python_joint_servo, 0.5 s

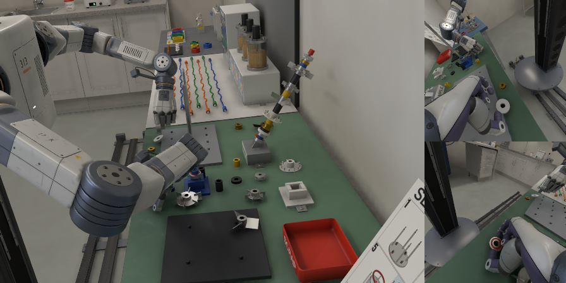R joints 61 32 -91 96 106 -66 -49, 350 -35 -4, -34 -12 -93, -34 94 0, 16, tips 18 25 106, 17 67 107, 7 44 71, -10 40 63, -21 40 57. L joints 39 79 -61 106 114 -68 -74, 363 342 44, -16 4 -99, -1 100 4, 26, tips 16 -18 106, 16 -76 108, 7 -43 74, -10 -40 66, -22 -39 59. Torso joints 654. Camera 491 -976 612, 3 90 -43, 99 -8 -9
right.servo_j([1.070, 0.550, -1.587, 1.684, 1.854, -1.149, -0.849])
right.gripper.move(0.016)
right.move_thumb(0.018, 0.025, 0.106)
right.move_index(0.017, 0.067, 0.107)
right.move_middle(0.007, 0.044, 0.071)
right.move_ring(-0.010, 0.040, 0.063)
right.move_little(-0.021, 0.040, 0.057)
left.servo_j([0.688, 1.385, -1.061, 1.843, 1.986, -1.186, -1.283])
left.gripper.move(0.026)
left.move_thumb(0.016, -0.018, 0.106)
left.move_index(0.016, -0.076, 0.108)
left.move_middle(0.007, -0.043, 0.074)
left.move_ring(-0.010, -0.040, 0.066)
left.move_little(-0.022, -0.039, 0.059)
torso.move(0.654)

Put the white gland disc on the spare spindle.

right.servo_j([1.120, 0.589, -1.580, 1.751, 1.880, -1.134, -0.770])
right.gripper.move(0.013)
right.move_thumb(0.018, 0.027, 0.105)
right.move_index(0.018, 0.064, 0.106)
right.move_middle(0.007, 0.044, 0.067)
right.move_ring(-0.010, 0.041, 0.059)
right.move_little(-0.021, 0.041, 0.054)
left.servo_j([0.689, 1.385, -1.061, 1.844, 1.987, -1.187, -1.283])
left.move_thumb(0.016, -0.018, 0.107)
left.move_middle(0.007, -0.044, 0.073)
left.move_ring(-0.010, -0.040, 0.065)
left.move_little(-0.021, -0.039, 0.059)
